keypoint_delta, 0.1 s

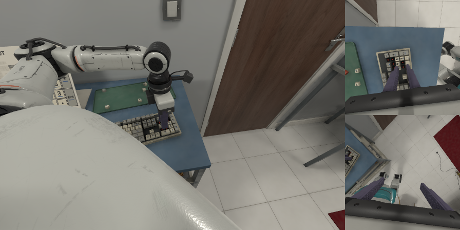R 311 73 -27, 0 100 0, 75 0 -66, 128. L -36 419 331, 0 100 0, 32 0 -95, 26. Base. Head 41 49. Camera 1338, 0 75 66, 100 0 0

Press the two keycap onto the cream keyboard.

R500500500 L479492548501499500499499499 B500500500
